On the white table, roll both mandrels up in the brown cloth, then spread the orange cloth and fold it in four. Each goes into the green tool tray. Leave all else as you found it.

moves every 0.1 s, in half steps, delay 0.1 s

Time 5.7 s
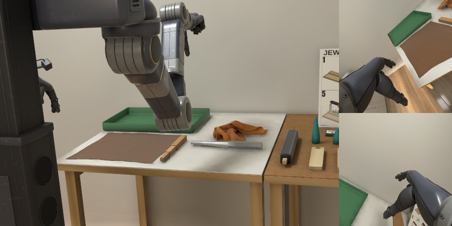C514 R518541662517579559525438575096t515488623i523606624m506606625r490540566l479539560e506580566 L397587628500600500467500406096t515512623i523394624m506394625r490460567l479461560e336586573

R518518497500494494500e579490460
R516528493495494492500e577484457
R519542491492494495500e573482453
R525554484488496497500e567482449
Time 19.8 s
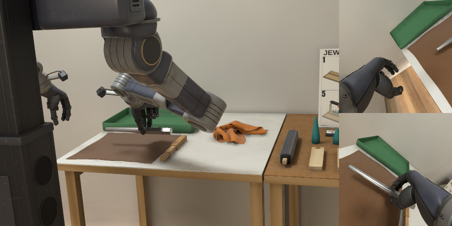C514 R470610647507598519533480592017t515527624i524559626m507560625r490542556l478542551e516577562 L400602663500600500467500406043t515482624i524424625m506424625r490460566l479461560e323546596

R464524504e475504514
R480530501e484508503
R490538499e490510497
R494540496
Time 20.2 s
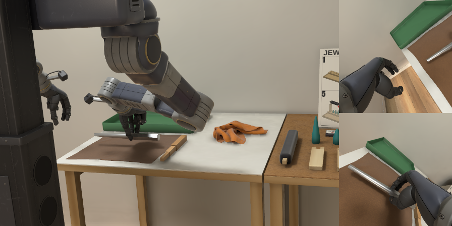C514 R462617648507598519533480592017t515527624i524559626m507560625r490542556l478542551e512579564 L400602663500600500467500406043t515482624i524424625m506424625r490460566l479461560e323546596

R498526498
R500508498t501514496i499492497m499494497r500501500
Rt500505499i500497499m500498499
Rt500499500i500501500m500501500r500499500
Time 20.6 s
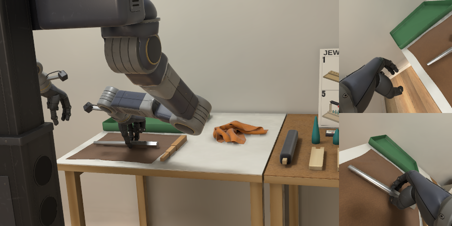C514 R462622648507598519533480592018t515527624i524559626m506560625r490542556l478542551e511580563 L400602663500600500467500406043t515482624i524424625m506424625r490460566l479461560e323546596

Rt500498500i500502500m500502500r500499500
Rt500497500i499504500m500503500
Rt500496500i499504500m500504500
Ri500508500m500507500r500500503l501499503
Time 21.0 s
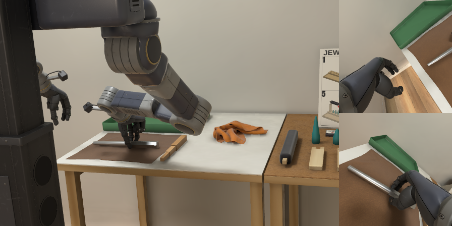C514 R462622648507598519533480592024t514524624i524563626m507563625r490542556l478542551e511580563 L400602663500600500467500406043t515482624i524424625m506424625r490460566l479461560e323546596

Rt501498500i500505500m500505500r500499503l500499503
Rt501501500r500499507l501498506
Rt500504500l500499503
Rt500504500i500500499
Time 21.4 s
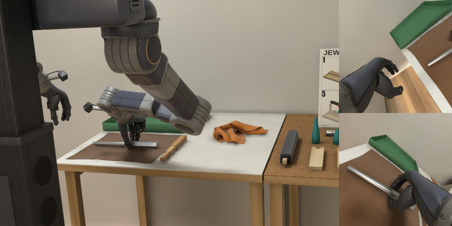C514 R462622648507598519533480592032t515522624i523568626m507568625r490540561l478540555e511580563 L400602663500600500467500406043t515482624i524424625m506424625r490460566l479461560e323546596

Rr500500502l500500502
Rr500500502
Rt500502500r500500502
Rt500502500r500500502l501500502
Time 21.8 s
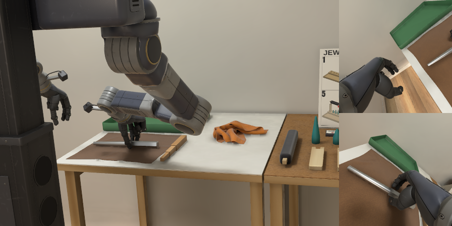C514 R462622648507598519533480592029t515524624i523568625m507568625r490540565l478539558e511580563 L400602663500600500467500406043t515482624i524424625m506424625r490460566l479461560e323546596

hold
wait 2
R502500498
Rt500501500
hold
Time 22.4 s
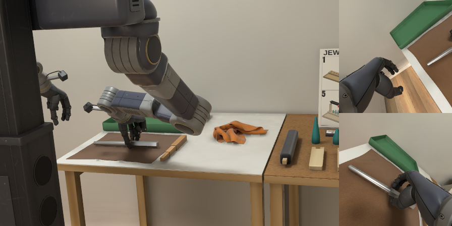C514 R462622648507598519533480592028t515526625i523568625m507568625r490540566l479539559e511580563 L400602663500600500467500406043t515482624i524424625m506424625r490460566l479461560e323546596

R502498498
hold
R506482498
R510452497
R514442495502492500500t500494500i500506500m500506500
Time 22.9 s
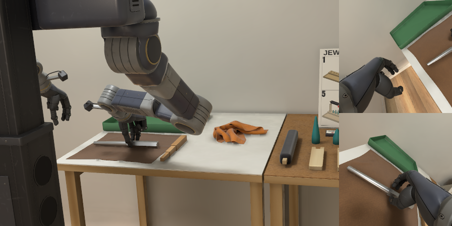C514 R463617648507598519533480592027t515526624i523568625m507568625r490540566l479539559e512579564 L400602663500600500467500406043t515482624i524424625m506424625r490460566l479461560e323546596

R518458493502478500500e541484487
R524476492500468500500t500494500
R526480494500464500500
R526484494498464500500
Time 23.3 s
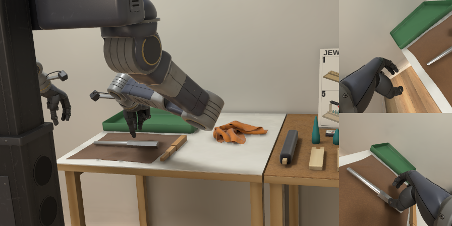C514 R467610647503598521513479597039t515520625i523574625m507574625r490540566l479539559e521576559 L400602663500600500467500406043t515482624i524424625m506424625r490460566l479461560e323546596

R528486492498466500500
R528486492500466502500
R530488492500464502500e548470473
R532490492500464500500e547462477
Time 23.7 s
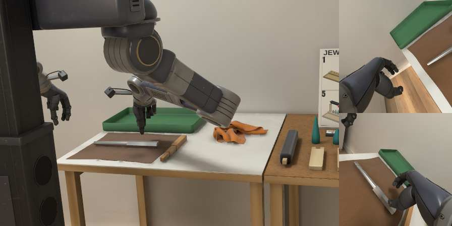C514 R473607646497598520483480597040t515519625i523574625m507574625r490540566l479539559e531571553 L400602663500600500467500406043t515482624i524424625m506424625r490460566l479461560e323546596

R532494492500466500500e543460481
R530496492500466500500
R530496492500464500500
R530496492500464502500 L500498498
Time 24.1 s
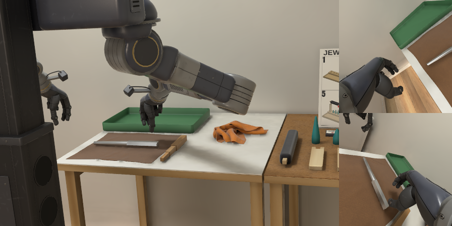C514 R480607645492598519459480589040t515519625i523574625m507574625r490540566l479539559e540563548 L400602663500600500467500406043t515482624i524424625m506424625r490460566l479461560e323546596

R532498494500466502500
R532498494500466500500
R530498492500464500500
R530498492500464500500
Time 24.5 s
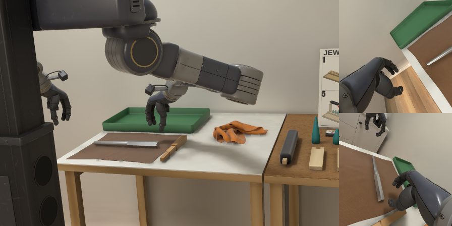C514 R486606644488598516440480577040t515519625i523574625m507574625r490540566l479539559e543559546 L400602663500600500467500406043t515482624i524424625m506424625r490460566l479461560e323546596

R530500492500464500500e492506507
R528500492500464500500
R530500492500464500500
R528500492500464500500
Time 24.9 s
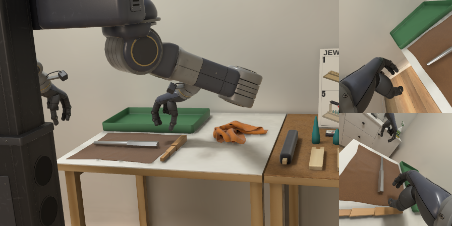C514 R492607642484598512422480559040t515519625i523574625m507574625r490540566l479539559e541561548 L400602663500600500467500406043t515482624i524424625m506424625r490460566l479461560e323546596

R526500494500464500500
R526500494500466500500
R524502494500470500500
R520516495500478500500
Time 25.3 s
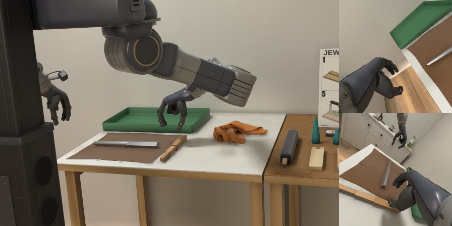C514 R498607641481598508410479538040t515519625i523574625m507574625r490540566l479539559e538560554 L400602663500600500467500406043t515482624i524424625m506424625r490460566l479461560e323546596

R516542495500488500500e485506517
R512546495
R506524496
hold
